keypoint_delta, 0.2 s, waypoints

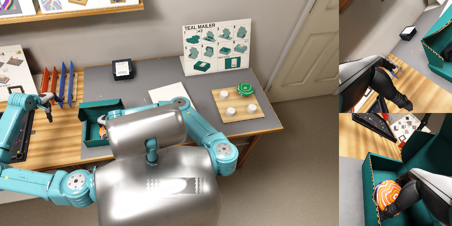R -323 1048 631, 0 100 0, -77 0 64, 87, tips 15 -6 125, 21 96 126, 4 96 125. L -550 909 661, 0 100 0, -5 0 -100, 96, tips 15 12 123, 21 -104 125, 4 -106 125. Base. Camera 1887, 0 82 58, 100 0 0

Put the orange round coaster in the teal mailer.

R500506501489499508512500491t500539501i499473500m500487500 L499500500t500500501i500499500m500500500 B501499500
